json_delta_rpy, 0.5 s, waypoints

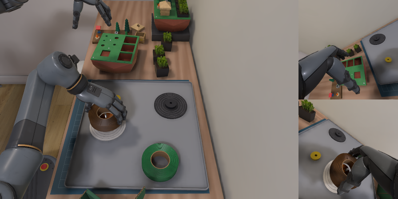R 556 -76 81, -1 0 -100, 91 -42 -1, 96, tips 14 -15 121, 30 110 122, 6 110 126, -18 103 121. L 571 197 250, 0 0 -100, -100 0 0, 96, tips 17 13 122, 29 -106 123, 6 -107 125, -18 -107 121. Camera 565 -545 670, 19 62 -76, 96 -28 2

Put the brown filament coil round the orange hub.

{"right": {"position": {"x": -2.3, "y": 0.0, "z": -10.9}, "rotation": {"roll": 1.3, "pitch": -1.8, "yaw": 0.0}, "grip": 0.98, "thumb": {"thumb_x": -0.3, "thumb_y": 19.0, "thumb_z": 3.9}, "index": {"index_x": -0.9, "index_y": -9.7, "index_z": 3.3}, "middle": {"middle_x": 0.0, "middle_y": -13.2, "middle_z": 1.9}, "ring": {"ring_x": 0.1, "ring_y": -4.5, "ring_z": 0.9}}, "left": {"position": {"x": -0.3, "y": 0.4, "z": 0.1}}}
